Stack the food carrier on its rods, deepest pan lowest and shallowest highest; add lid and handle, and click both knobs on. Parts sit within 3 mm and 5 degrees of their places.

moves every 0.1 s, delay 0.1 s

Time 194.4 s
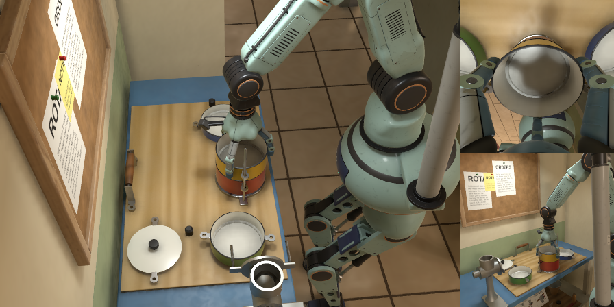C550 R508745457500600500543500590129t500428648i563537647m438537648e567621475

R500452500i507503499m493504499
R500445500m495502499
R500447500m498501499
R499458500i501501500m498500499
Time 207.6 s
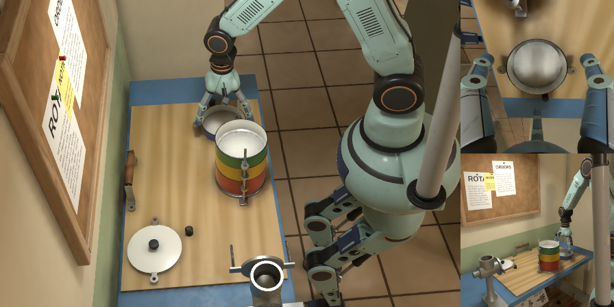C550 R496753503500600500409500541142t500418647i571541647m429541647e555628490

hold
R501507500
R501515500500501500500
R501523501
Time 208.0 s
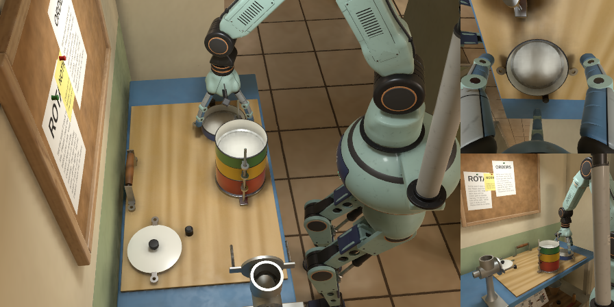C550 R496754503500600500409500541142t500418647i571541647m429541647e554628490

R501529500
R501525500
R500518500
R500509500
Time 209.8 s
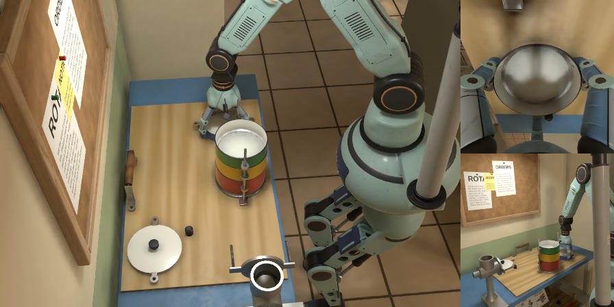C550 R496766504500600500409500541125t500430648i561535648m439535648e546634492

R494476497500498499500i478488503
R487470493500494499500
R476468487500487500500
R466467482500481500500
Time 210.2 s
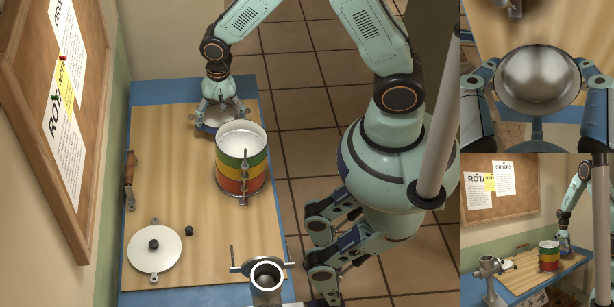C550 R492755501500600500406500535125t500430648i561535648m439535648e551630490

R463468476500476500500
R466471473500472500500
R470470469500469500500
R475469467499468500500
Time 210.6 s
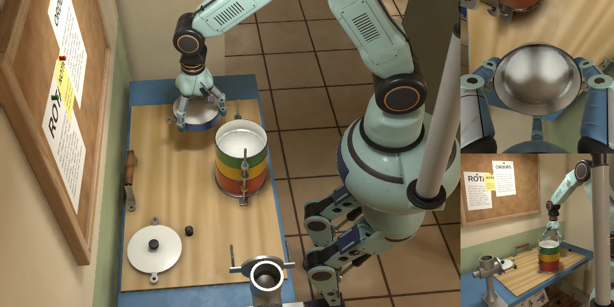C550 R477741491500600500400500497125t500430648i561535648m439535648e549631486

R485468465499468500500
R495467464499468500500
R506467465500468500500
R516467466500469500500
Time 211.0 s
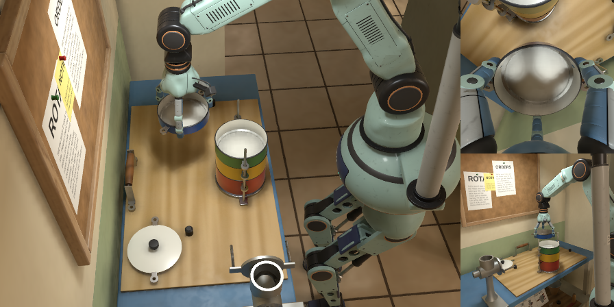C550 R472727475500600500414500449125t500430648i561535648m438535648e550630480

R526469469499471500500
R533470472499472500500
R537474476499476500500
R538479480500481499500
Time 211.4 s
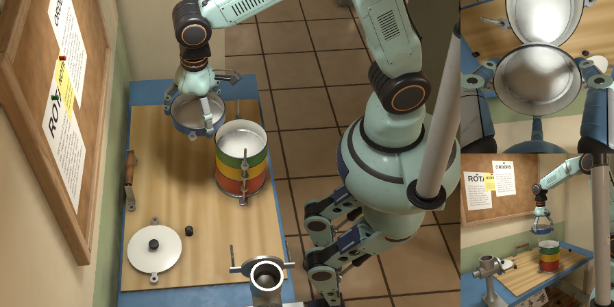C550 R484713461500600500444500417125t500430648i561535648m438535648e563623477

R530487487500488499500
R519495493499494499500i479488502m522488503
R509499497
hold
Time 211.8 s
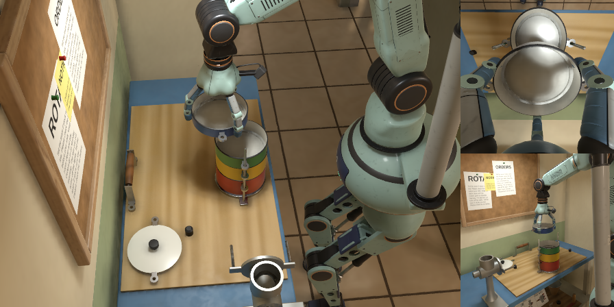C550 R496709456500600500459500409125t500430648i561535648m439536648e574618478

R500500500500500500500
hold
R501500500
R507502500
R516505501
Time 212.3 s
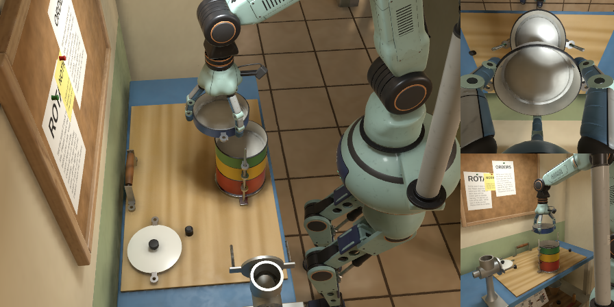C550 R496709456500600500459500409125t500430648i561535648m439536648e575618478

R526510502
R530515502
R521517501
R507516501
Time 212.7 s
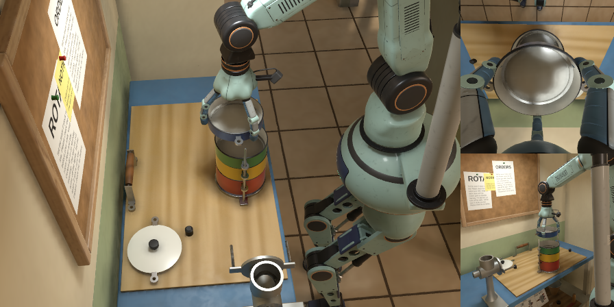C550 R506714457500600500459500409125t500430648i561535648m439536648e582616480

R501515501
R500515500
R500517500
R501519500
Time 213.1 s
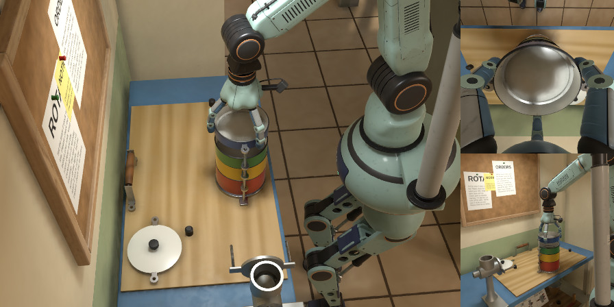C550 R508721457500600500459500409125t500430648i561535648m439536648e581617479

R500517500
R499511500
R500506500
hold
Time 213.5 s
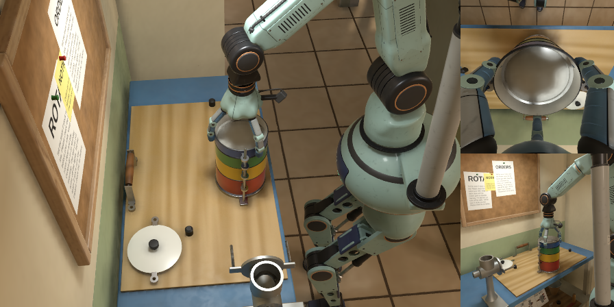C550 R508728457500600500459500409125t500430648i561535648m439536648e577618478

hold
Rt500507502i490494502m511494502
R500499500t500499500i500500501m500500501
R500493500t500498500i502501500m498501500
R500485500t500496500i503502500m497502500
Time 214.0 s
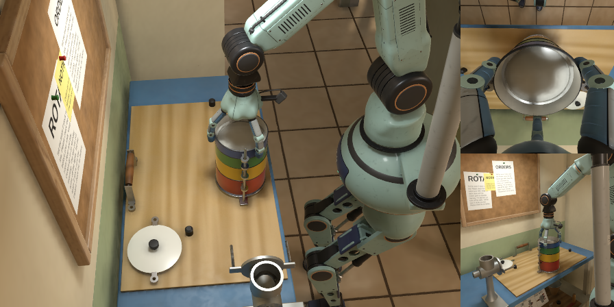C550 R508728457500600499459499409127t500429648i562536648m438536648e577618478

R500475500t500497500
R500468500t500497500m499501500
R500472500t500497499i501501499m499500499
R500482500i502501499m498500499
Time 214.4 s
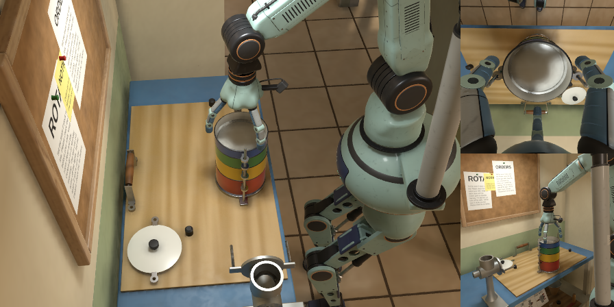C550 R508718457500600500459500409134t500425648i565538648m435538648e582616479

R500491500m498501499
Ri502501499
hold
hold
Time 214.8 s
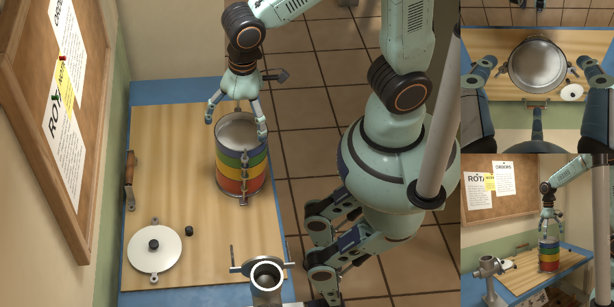C550 R508713457500600500459500409138t500423647i567539647m433539647e584616480

R497494498t500513500i490494500m509494500
R493488493
R482489481i490494500m509495500
R469495469t500505499i491495499m509495499
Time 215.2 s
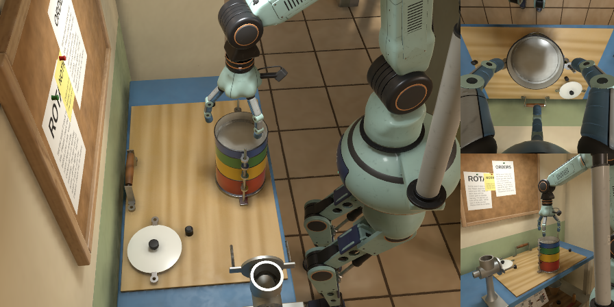C550 R506709455500600500459500409117t500434647i558534647m442533647e583616480

R460506460t500503500i490494500m509495500
R457515456t500504500i490494500m509495500
R459521457t500506500i490494500m510494500
R459525457t500508500i496498500
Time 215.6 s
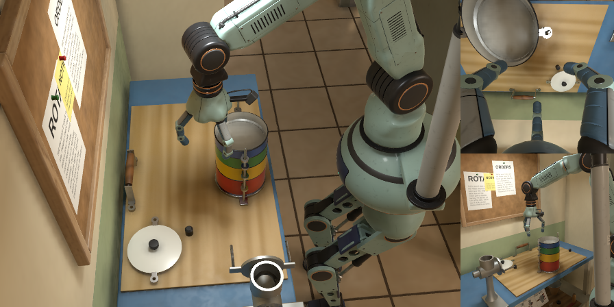C550 R488713437501600500459501409098t500439647i547527647m451528647e566622472

R459528457t500509500i496498500m504498500
R460530458t500509500m502499500
R461533459t500498500i496497500m504498500
R462535461t500504499i488493498m512493498
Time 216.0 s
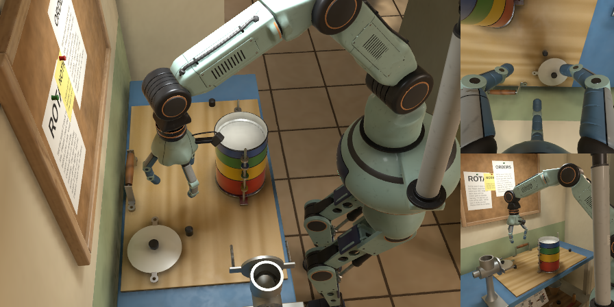C550 R471725419501600500459501409083t500450647i542525647m457525647e546636459

R466536465t500503500i496498500m504498500
R472536470500501501500t500513499i490494498m510494498
R481529480t500501500i506504501m494504501
R490520490
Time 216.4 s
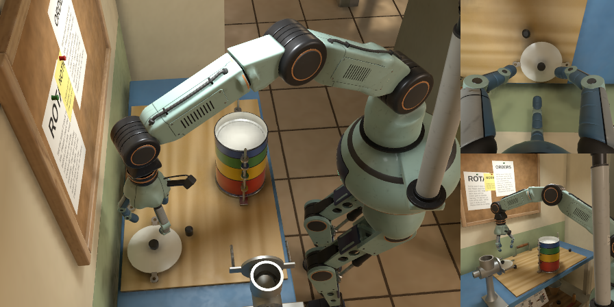C550 R458740404501600501458501409065t500456646i534519646m466519646e532657446

R496509497
R499503500
hold
Ri501500500m499500500
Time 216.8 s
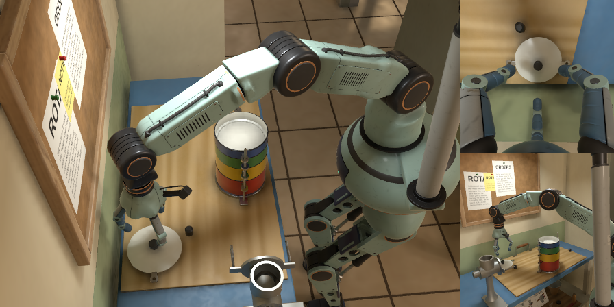C550 R456744403501600500458501409079t500452646i541524647m459524647e529663444

R500500500t500506500i495497500m505497500
R500505500t500512500i490494500m510494500
R500512500t500512500i490494500m510494500
R500523500t500501500i498499499m502499499
R500533499t500505499i493496498m508495498
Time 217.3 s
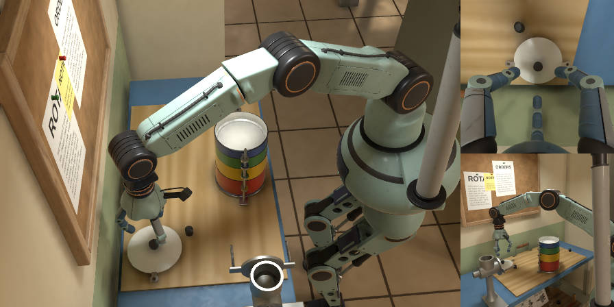C550 R456746403500600500458500409062t500462646i534520647m466520647e529664444

R500536499t500504500i496498500m504497500
R500534500t500506499i493496499m507496499
R500525501t500511497i487492496m513492496
R500516501t500502500i497498500m503498500
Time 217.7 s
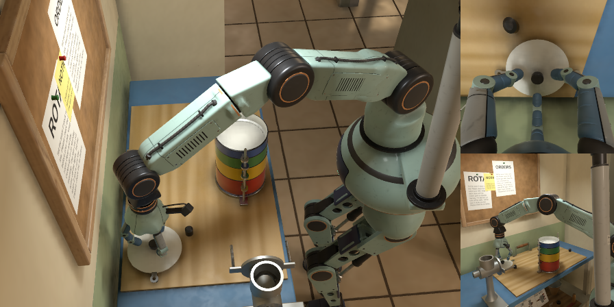C550 R456761402500600500458500409050t500466646i528517646m472516646e527669443

R500507500t500498502i504502502m496502502
Rm492505503
Rt500495502i508505503m491505503
Ri508504502m491505502
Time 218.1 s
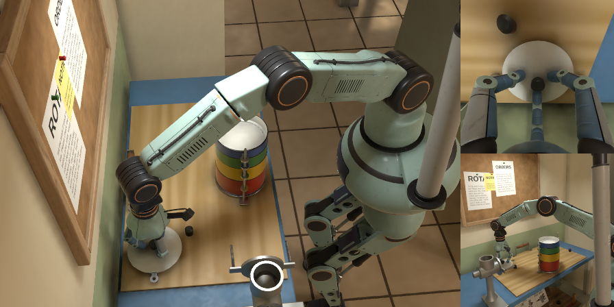C550 R456764403500600500458500409041t500469646i524514645m477513645e526671443

R500504500i508504503m492505503
R500502500i508504502m492505502
R500500500i508504502m492505502
R500500500t500501500i507504502m494504502
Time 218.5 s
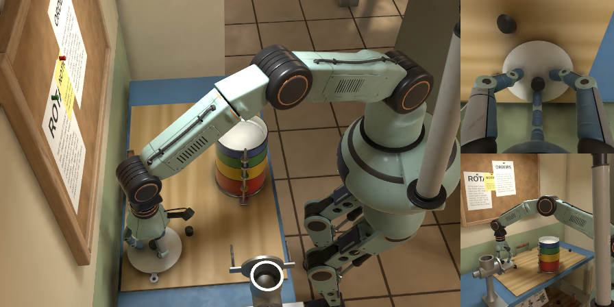C550 R456764403500600500458500409049t500466647i527516646m472516646e526670443

hold
Rm499501501
Ri500501500m500499500
Rt500507500i495497500m505496500
Rt500513499i488493499m512492499
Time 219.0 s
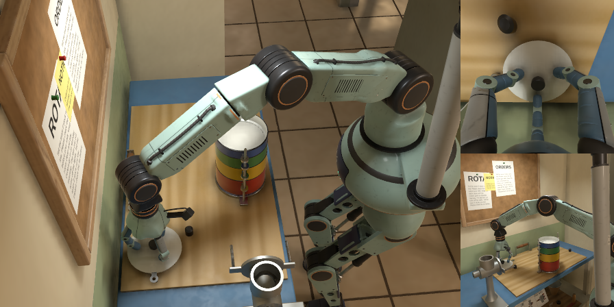C550 R456764403500600500458500409057t500467647i533519648m467519648e526670443

Rt500513500i487493499m513493499
Rt500513500i487493499m513493499
Rt500510500i488493499m512493499
Rt500506500i489494500m511493500
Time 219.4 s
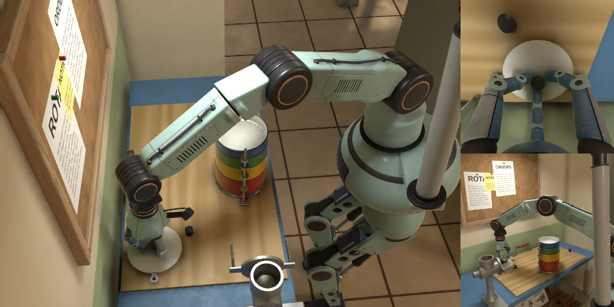C550 R456764403500600500458500409027t500482647i520512647m480512647e526670443

Rt500505497i495497497m504497497
Rt500512493i487492491m512493492
Rt500520487i478487483m521489484
Rt500520488i477486484m522488485
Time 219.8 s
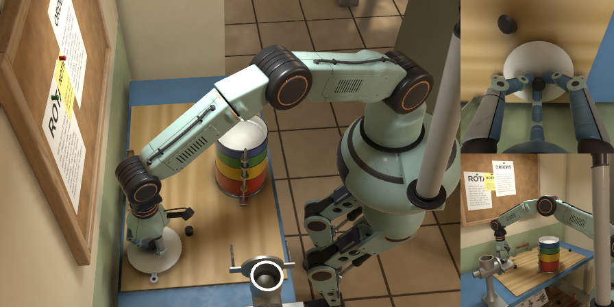C550 R456764403500600500458500409018t500485646i516510646m485509645e526670443

R500498499m521488486
R500491499i478485485
R500482500
R502466502
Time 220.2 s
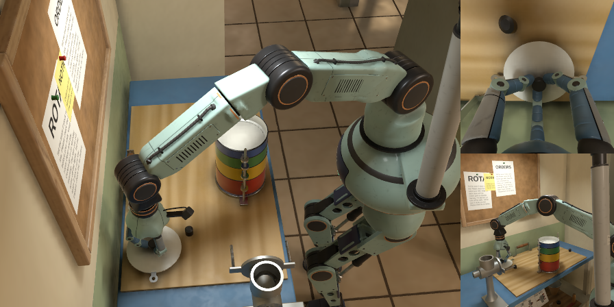C550 R456762402500600500458500409017t500486645i516510645m485509645e526670443

R504452505
R508443511
R513441518
R519445526
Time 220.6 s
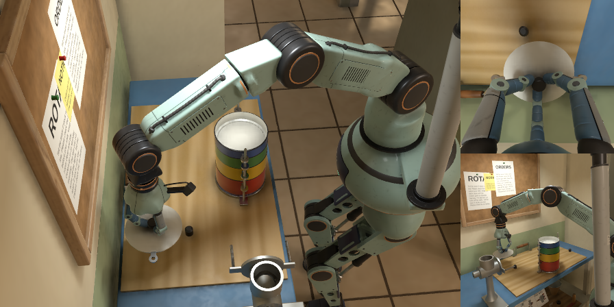C550 R459740406500600500458500409017t500486645i516510645m485509645e531659446

R524451532
R528458538
R531463542
R534469545
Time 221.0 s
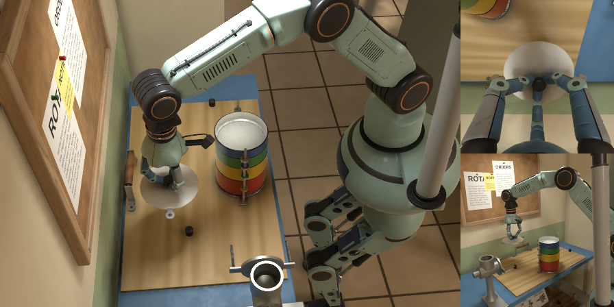C550 R469720421500600500458500409017t500486645i516510645m485509645e543640457

R536473547
R536476549i478484485
R535479548
R533480544500499499500
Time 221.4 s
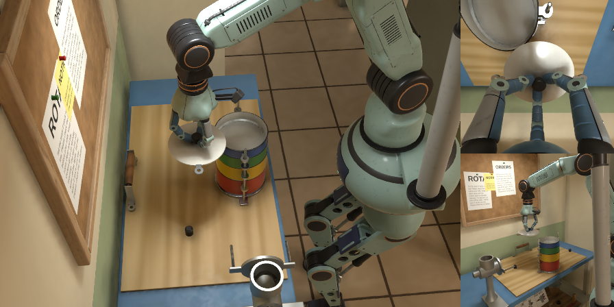C550 R485708442499600500458500409017t500486645i516510645m486509645e561625470

R528482537
R519489525
R510496513
hold
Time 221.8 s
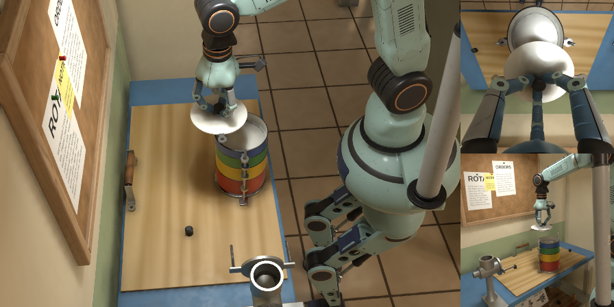C550 R495702455500600499459499409017t500486646i516510645m486509645e576618478

R500500501
R500500500
hold
R501500500
R507502501
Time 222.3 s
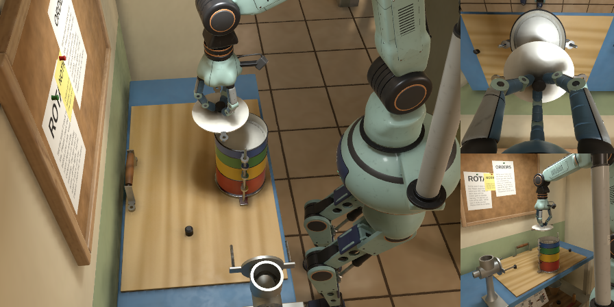C550 R496702456500600500459500409017t500486646i516510645m486509645e576618478

R514505502500501500500
R524509504t500518490i477484484m520489487
R530513504500501500500
R523514503
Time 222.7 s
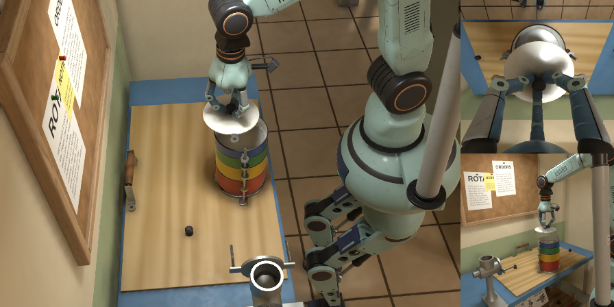C550 R503706457500600500458500409017t500486646i516510645m486509645e581616479

R510514502
R502514501
R500514500
R501514500
